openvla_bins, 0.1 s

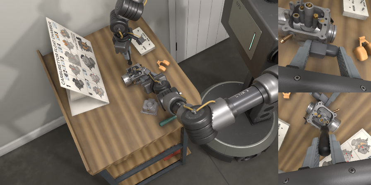R -51 -169 1251, 12 49 86, -24 86 -45, 19. L 41 -73 1373, -31 -33 89, 88 -46 13, 50. Base. Camera 1989, -12 -49 -86

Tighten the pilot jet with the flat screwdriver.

128 129 130 128 128 128 0 128 128 128 128 128 128 94 128 128 128
